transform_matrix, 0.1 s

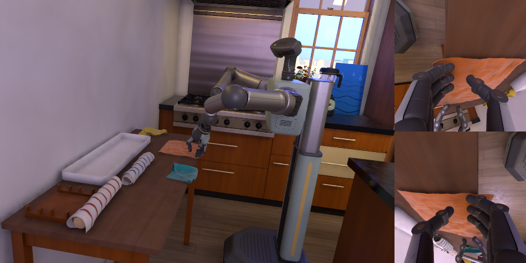R 506 -70 30, 30 32 -90, -95 10 -29, 24, tips 0 -22 145, 23 20 146, 0 20 147, -23 20 147. L 501 119 31, 32 -33 -89, 95 10 30, 23, tips 0 21 145, 23 -20 147, 0 -19 146, -23 -19 146. Base. Camera 324 1575 545, 11 -96 -27, -99 -14 8
right matrix: 0.002 -0.952 0.305 0.506 -0.941 0.101 0.323 -0.070 -0.338 -0.287 -0.896 0.030; gripper: 0.024; thumb: 0.000 -0.022 0.145; index: 0.023 0.020 0.146; middle: 0.000 0.020 0.147; ring: -0.023 0.020 0.147
left matrix: 0.007 0.948 0.317 0.501 0.939 0.102 -0.328 0.119 -0.343 0.300 -0.890 0.031; gripper: 0.023; thumb: 0.000 0.021 0.145; index: 0.023 -0.020 0.147; middle: 0.000 -0.019 0.146; ring: -0.023 -0.019 0.146
base: 0.000 0.000 0.000

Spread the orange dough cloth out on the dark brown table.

right matrix: 0.000 -0.953 0.302 0.505 -0.941 0.102 0.323 -0.071 -0.339 -0.284 -0.897 0.035; gripper: 0.036; thumb: 0.000 -0.029 0.145; index: 0.023 0.039 0.148; middle: 0.000 0.028 0.147; ring: -0.023 0.028 0.147
left matrix: 0.007 0.949 0.316 0.500 0.938 0.103 -0.330 0.119 -0.345 0.299 -0.890 0.036; gripper: 0.035; thumb: 0.000 0.029 0.145; index: 0.023 -0.037 0.148; middle: 0.000 -0.027 0.147; ring: -0.023 -0.027 0.147
